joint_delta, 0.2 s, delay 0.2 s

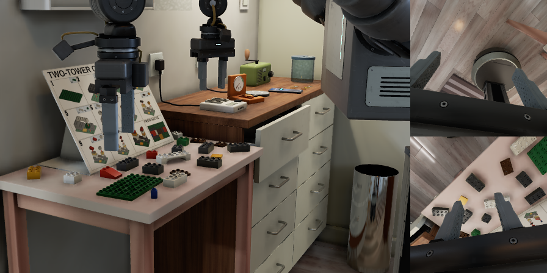R joints 124 41 -116 135 -70 17 -127, 401 -265 235, 0 0 -100, 79 61 0, 48. L joints 122 39 -123 106 -72 21 152, 516 320 238, 0 0 -100, 0 -100 0, 110. Torso joints 718. Base. Camera 327 1155 441, 6 -97 -24, -100 -7 1

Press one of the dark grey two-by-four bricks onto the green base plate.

R466632422477477412731500 L500500500501500500500500 B500500500
